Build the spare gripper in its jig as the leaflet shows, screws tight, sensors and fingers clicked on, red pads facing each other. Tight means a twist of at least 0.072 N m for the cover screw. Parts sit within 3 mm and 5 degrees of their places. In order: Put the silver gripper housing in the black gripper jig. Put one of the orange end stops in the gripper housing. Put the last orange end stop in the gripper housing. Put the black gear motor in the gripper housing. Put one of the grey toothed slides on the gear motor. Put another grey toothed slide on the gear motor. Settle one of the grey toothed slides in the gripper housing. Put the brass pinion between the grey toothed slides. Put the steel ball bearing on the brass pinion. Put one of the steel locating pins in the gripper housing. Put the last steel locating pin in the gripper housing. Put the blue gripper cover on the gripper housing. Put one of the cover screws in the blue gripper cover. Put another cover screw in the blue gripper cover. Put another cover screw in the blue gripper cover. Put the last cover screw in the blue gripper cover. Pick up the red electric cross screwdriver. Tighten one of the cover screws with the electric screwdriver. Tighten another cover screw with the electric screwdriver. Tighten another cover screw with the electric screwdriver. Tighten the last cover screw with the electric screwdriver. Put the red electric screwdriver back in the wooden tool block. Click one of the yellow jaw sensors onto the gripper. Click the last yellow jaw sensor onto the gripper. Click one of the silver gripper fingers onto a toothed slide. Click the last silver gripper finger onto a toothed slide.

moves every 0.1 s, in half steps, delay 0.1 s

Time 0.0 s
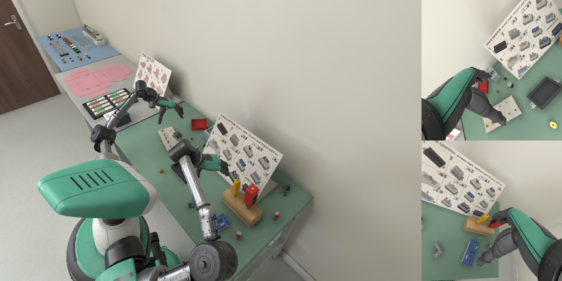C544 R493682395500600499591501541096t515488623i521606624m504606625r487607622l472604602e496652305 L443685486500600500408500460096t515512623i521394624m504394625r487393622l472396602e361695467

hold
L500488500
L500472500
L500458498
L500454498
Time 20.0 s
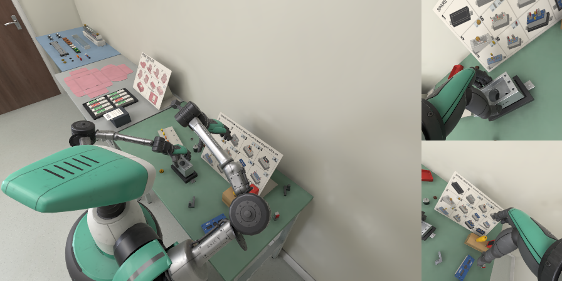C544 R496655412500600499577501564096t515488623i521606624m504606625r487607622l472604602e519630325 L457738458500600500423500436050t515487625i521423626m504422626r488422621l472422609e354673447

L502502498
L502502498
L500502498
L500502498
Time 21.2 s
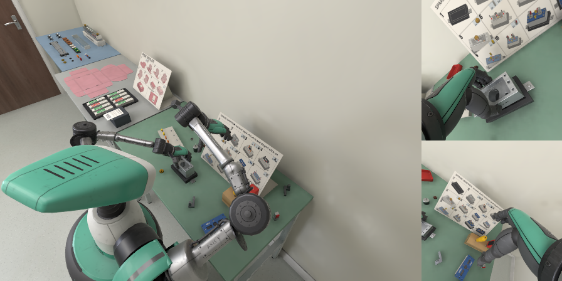C544 R496655412500600499577501564096t515488623i521606624m504606625r487607622l472604602e519630325 L458740458501600500424501435050t515488625i521423626m504423625r488422621l472423609e354674447

L500492498
L500490498
hold
L500492498
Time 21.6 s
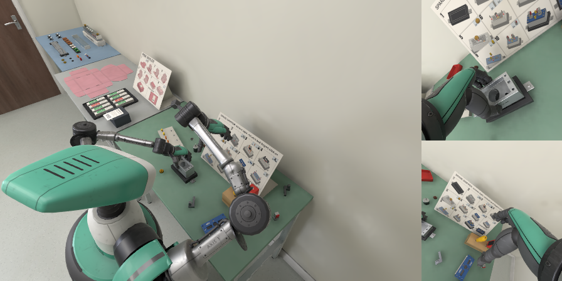C544 R496655412500600499577501564096t515488623i521606624m504606625r487607622l472604602e519630325 L458740458501600499424500435050t515488625i521423626m504422625r488422621l472423609e354674447

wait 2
L500494498500502500500
L498494498500504498500
L498494498498504498500
L498498498
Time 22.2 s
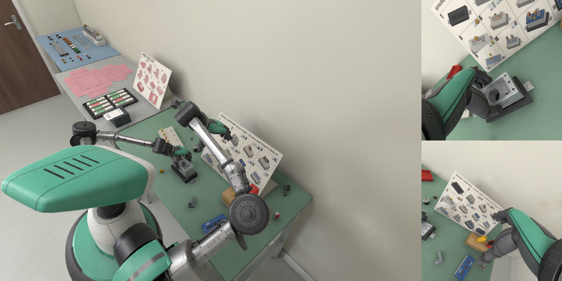C544 R496655412500600499577501564096t515488623i521606624m504606625r487607622l472604602e519630325 L458740457501600499423501437050t515488625i521423626m504422625r488422621l472423609e354673447

L498498498
L500500498
L500500500
L500502500
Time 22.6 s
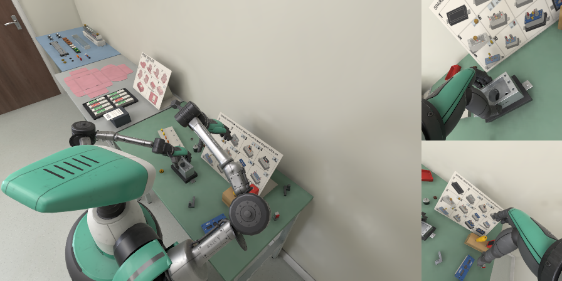C544 R496655412500600499577501564096t515488623i521606624m504606625r487607622l472604602e519630325 L457741457502600498422500437050t515488625i521423626m504422625r488422621l472423609e353674446

L500502498
L500502498
L500502498
L500502498
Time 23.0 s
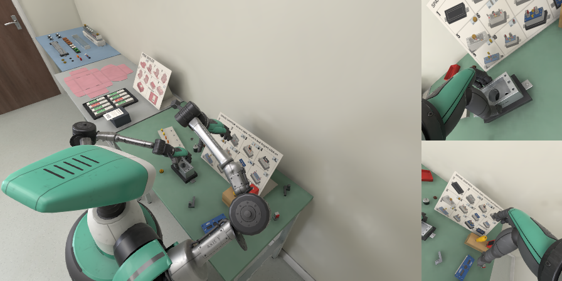C544 R496655412500600499577501564096t515488623i521606624m504606625r487607622l472604602e519630325 L457743457502600498422500437050t515488625i521423626m504422625r488422621l472423609e354674447

L498500498
L498500498
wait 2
L500494500
hold
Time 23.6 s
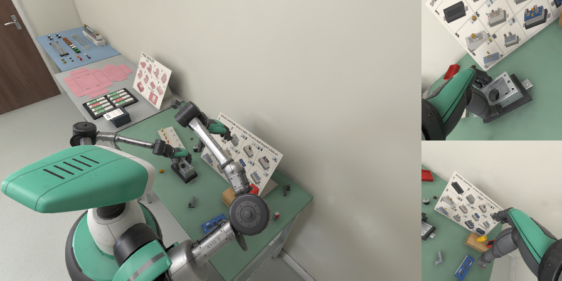C544 R496655412500600499577501564096t515488623i521606624m504606625r487607622l472604602e519630325 L457743457502600498422500437050t516487624i521423626m504422625r488422621l472422609e354674447

hold
hold
L500494498500500500500
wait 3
L500498500t501473495i499515497m500508498r500503500
Lt500492500i500504500m500502500r500501500l500501500
Lt500501500i500499500m500499500r500499500l500499500
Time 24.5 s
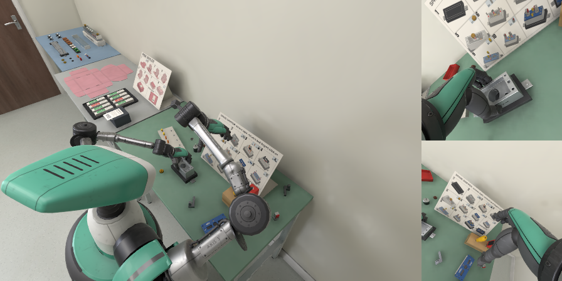C544 R496655412500600499577501564096t515488623i521606624m504606625r487607622l472604602e519630325 L457743457501600498422500437052t516489625i521422626m504422626r488422621l472423609e354674447

Lt500501500i500499500m500499500r500499500l500498500
Lt500501500i500498500m500498500r500498500l500497500
Lt500501500i500498500m500497500r500497500l500497500
Lt500505500i500494500m500494500r500493500l500495500
Lt500508500i500489500m500489500r500489500l500489499
Lt499506500i500492500m500492500r500492500l500490499
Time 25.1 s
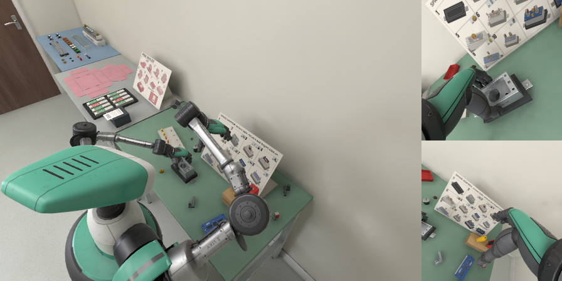C544 R496655412500600499577501564096t515488623i521606624m504606625r487607622l472604602e519630325 L457743457502600498422500437058t516492625i521419626m504418626r488418621l472418609e354674447

Lt499502500
L500496498
L498480498502500498500
L500458498
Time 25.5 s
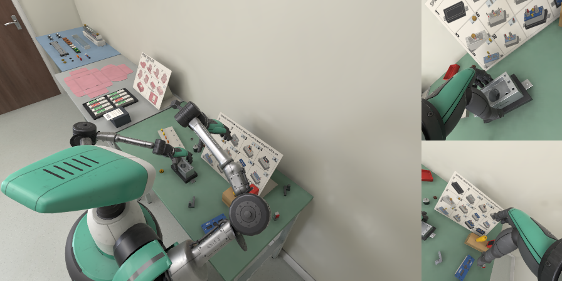C544 R496655412500600499577501564096t515488623i521606624m504606625r487607622l472604602e519630325 L457743457501600498422500437072t515497625i521411626m504410626r488410621l472408608e354674447

L500430500t500499500
L500406500
L500390500
L500384498
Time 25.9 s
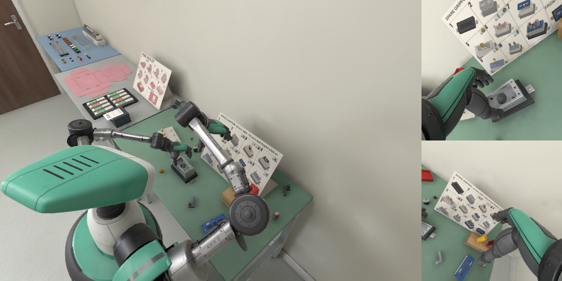C544 R496655412500600499577501564096t515488623i521606624m504606625r487607622l472604602e519630325 L457726457502600499422501437071t515496625i521411626m504410626r488410621l472408608e351668446

L500390500
L502402500
L502418500
L500432500
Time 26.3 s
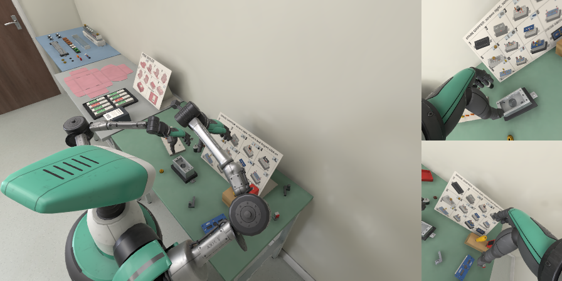C544 R496655412500600499577501564096t515488623i521606624m504606625r487607622l472604602e519630325 L457703457502600499422501437071t515496625i521411626m504410626r488410621l472408608e352666446

L500448500
L500464500
L500482500
hold
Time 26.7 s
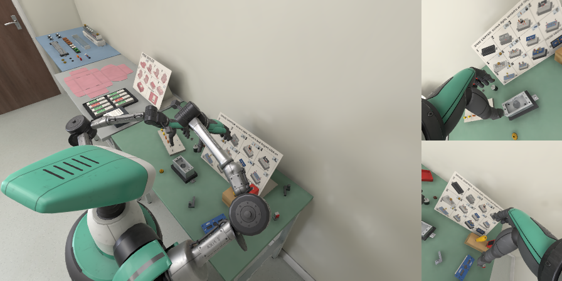C544 R496655412500600499577501564096t515488623i521606624m504606625r487607622l472604602e519630325 L457693457502600499422501438071t515496625i521411626m504410626r488410621l472408608e354667447

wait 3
L500500500
L500500502
hold
L500500500
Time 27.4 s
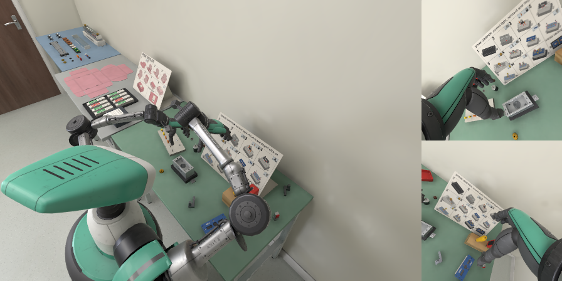C544 R496655412500600499577501564096t515488623i521606624m504606625r487607622l472604602e519630325 L457693457502600499422501438071t515496625i521411626m504410626r488410621l472408608e354667447

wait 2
Lt500501500i500499500m500502499
Lt500504500i498494500m500516495r500508499l500502501
Lt500510500i496489500m501532481r500528490l503522502
Lt500514499i495487498m502541459r502545467l506547488
Lt500512498i496491498m502529456r503539454l506548464
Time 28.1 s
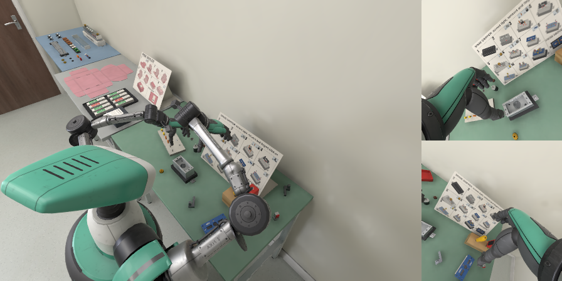C544 R496655412500600499577501564096t515488623i521606624m504606625r487607622l472604602e519630325 L457693457502600499422501438070t515501625i519404626m504428619r487421619l473414610e354667447

Lr502520458l504529453
Ll500506466
Lm500500497r500500492l499498485
Lt500499500i500501500m500500499r500500497l500499495
